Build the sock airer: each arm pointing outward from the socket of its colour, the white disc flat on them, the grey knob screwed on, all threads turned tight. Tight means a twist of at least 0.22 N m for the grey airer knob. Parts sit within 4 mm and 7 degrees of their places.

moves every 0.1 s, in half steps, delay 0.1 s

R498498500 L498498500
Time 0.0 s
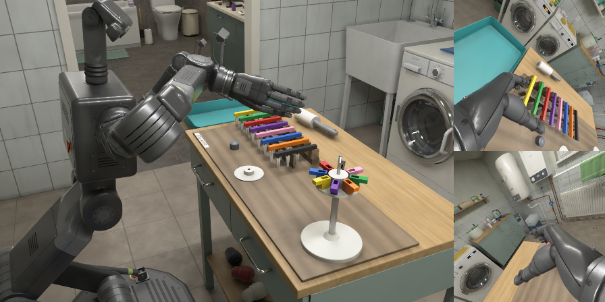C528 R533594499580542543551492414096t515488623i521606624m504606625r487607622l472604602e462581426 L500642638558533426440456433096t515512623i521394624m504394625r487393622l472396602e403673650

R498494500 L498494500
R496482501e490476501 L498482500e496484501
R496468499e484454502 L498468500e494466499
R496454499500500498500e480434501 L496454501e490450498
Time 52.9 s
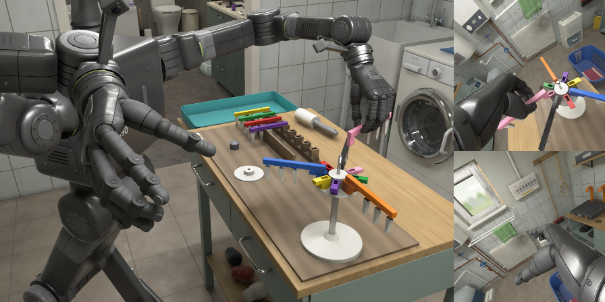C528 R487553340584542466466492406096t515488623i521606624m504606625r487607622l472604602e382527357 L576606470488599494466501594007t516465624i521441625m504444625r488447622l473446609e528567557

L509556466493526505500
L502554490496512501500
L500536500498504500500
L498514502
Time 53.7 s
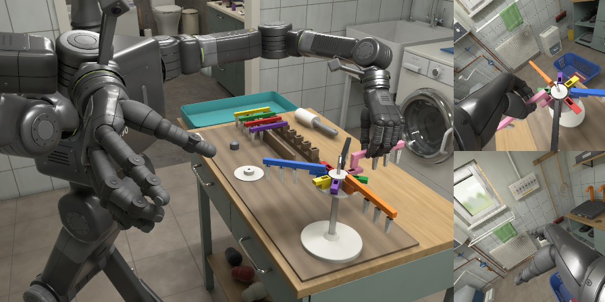C528 R487553340584542466466492406096t515488623i521606624m504606625r487607622l472604602e382527357 L577616465484599493477504597007t516465624i521441625m504444626r487447621l473446609e531573551

L498498502
L497498505
L497498505
hold
hold
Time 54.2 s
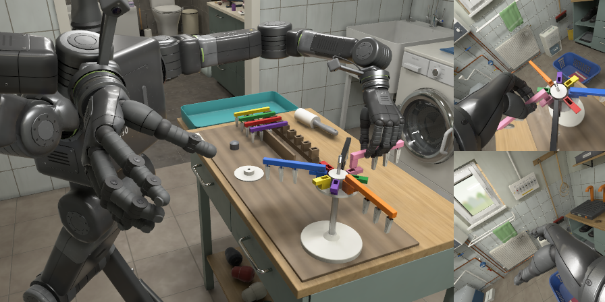C528 R487553340584542466466492406096t515488623i521606624m504606625r487607622l472604602e382527357 L576616466485599493477504597007t516465624i521441625m504444626r487447621l473446609e531573552

L498502502500502500500
L496506503
L498510502500502500500
L498510502
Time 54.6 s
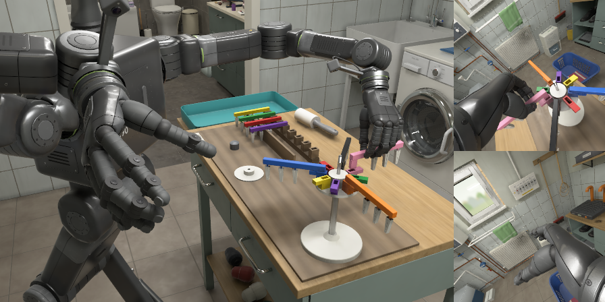C528 R487553340584542466466492406096t515488623i521606624m504606625r487607622l472604602e382527357 L576617466484599493478503598007t516465624i521441625m504444626r487447621l473446609e531574552

L498510502
L498512502t497489497r501502499e500496502
L498518500
L500520500
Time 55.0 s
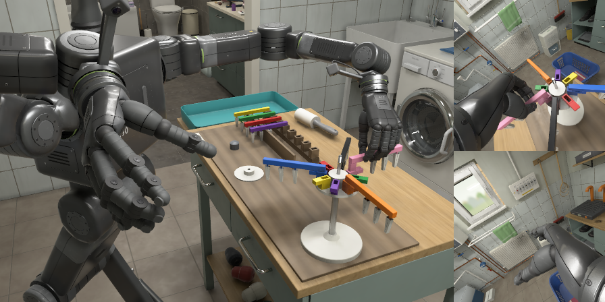C528 R487553340584542466466492406096t515488623i521606624m504606625r487607622l472604602e382528357 L576620466484599493478503598008t515465624i521441625m504444626r488447621l473446609e531574552

L500518500
L500516502
L498510502
hold
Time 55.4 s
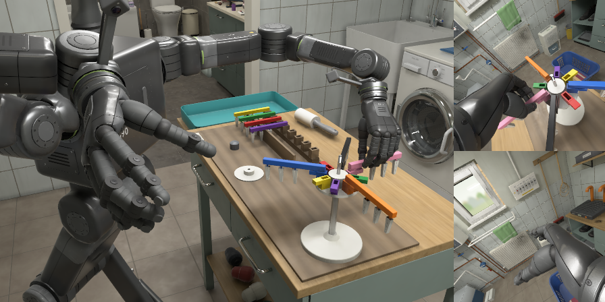C528 R487553340584542466466492406096t515488623i521606624m504606625r487607622l472604602e382528357 L576624466484599493479504598008t515465625i521441625m504443626r488447621l473446609e531575552

hold
L498498500t498492498i500504499r500501499
Lt499497499i500502499m500501499r500501500
L500496500t500501500i500499500m500499500r500499500l500499500
